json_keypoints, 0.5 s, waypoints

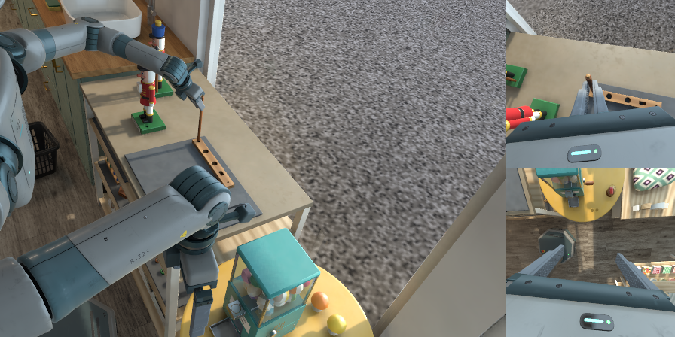R 408 -496 483, 0 0 -100, 0 -100 0, 128. L 683 444 217, 48 30 -82, 52 -85 0, 10. Base. Camera 284 -872 1168, 35 66 -67, 93 -33 16
{"right": {"points": [408.2, -495.7, 602.6, 408.0, -421.6, 482.7, 407.9, -569.6, 482.5]}, "left": {"points": [625.0, 407.8, 315.9, 691.1, 431.1, 217.3, 675.2, 456.9, 217.4]}, "base": [0.0, 0.0, 0.000]}

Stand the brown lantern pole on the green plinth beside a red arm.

{"right": {"points": [407.7, -495.2, 602.8, 407.7, -421.1, 482.9, 407.6, -569.1, 482.7]}, "left": {"points": [453.4, 496.6, 324.1, 517.0, 524.3, 225.7, 506.5, 541.3, 225.7]}}
